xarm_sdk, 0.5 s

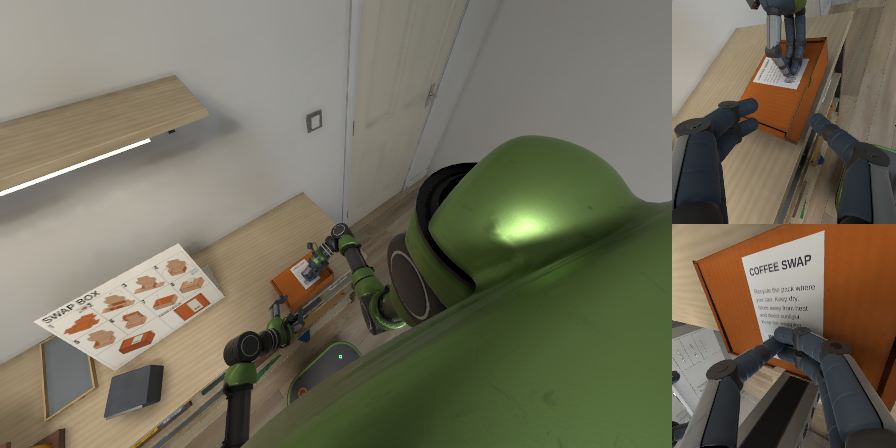R 428 -182 882, 2 53 -85, -1 -85 -53, 0, tips 0 -9 144, 12 -1 143, -12 -1 143. L 352 -60 949, 54 -62 -57, -84 -33 -43, 54, tips 0 36 145, 12 -35 146, -12 -35 146. Base. Camera 86 -46 1778, 44 -36 -82, -64 -77 0
right.set_servo_cartesian([427.7, -182.1, 882.2, -148.3, -0.5, -1.1])
right.set_gripper_position(0)
right.move_thumb(0.0, -8.9, 143.8)
right.move_index(11.5, -1.1, 142.9)
right.move_middle(-11.5, -0.9, 143.5)
left.set_servo_cartesian([351.9, -59.7, 949.4, -143.1, -44.2, -95.9])
left.set_gripper_position(367)
left.move_thumb(0.0, 36.3, 145.3)
left.move_index(11.5, -35.2, 146.4)
left.move_middle(-11.5, -35.2, 146.5)
base.move(0.0, 0.0, 0.0)

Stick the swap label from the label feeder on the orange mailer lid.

right.set_servo_cartesian([419.0, -176.5, 878.3, -148.1, 0.0, -1.1])
right.move_thumb(0.0, -9.9, 143.8)
right.move_index(11.5, 5.4, 145.7)
right.move_middle(-11.5, 3.7, 145.4)
left.set_servo_cartesian([352.3, -60.0, 949.2, -143.1, -44.2, -95.9])
left.set_gripper_position(369)
left.move_index(11.5, -35.5, 146.5)
left.move_middle(-11.5, -35.5, 146.5)
base.move(-0.1, 0.1, 0.0)
